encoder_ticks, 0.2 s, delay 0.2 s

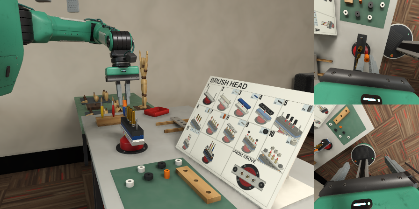R joints 98 38 -59 123 -63 115 -87, 396 -152 453, 0 0 -100, 0 -100 0, 110. L joints 89 68 -99 133 83 -74 -3, 426 257 184, 6 -15 -99, -93 -38 0, 15. Torso joints 686. Base. Camera 574 -591 381, -4 97 -24, 100 4 -1
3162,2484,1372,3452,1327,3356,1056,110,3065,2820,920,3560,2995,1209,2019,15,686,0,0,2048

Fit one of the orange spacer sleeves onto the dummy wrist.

3162,2484,1371,3451,1326,3357,1054,110,3045,3001,938,3538,3044,1238,1806,0,686,0,0,2048
